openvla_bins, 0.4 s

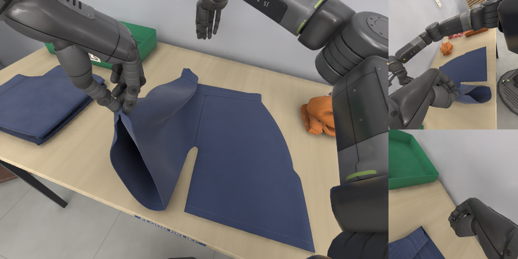R 24 -297 607, -8 63 77, -16 -77 62, 0, tips 16 52 119, 21 57 125, 4 52 123, -12 51 122, -28 53 109. L -108 -36 267, -8 64 77, -93 22 -28, 0, tips 17 -45 122, 21 -59 126, 4 -53 124, -12 -49 122, -28 -51 109. Base. Head -26 41. Camera 448, 8 -63 -77

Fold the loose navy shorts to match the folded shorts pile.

132 128 127 128 129 129 0 125 109 138 129 138 134 128 129 131 128 127 128 128 127 128 135 129 126 128 129 128 0 128 128 128 128 128 128 128 128 128 128 128 128 128 128 128 128 128 128 128 128
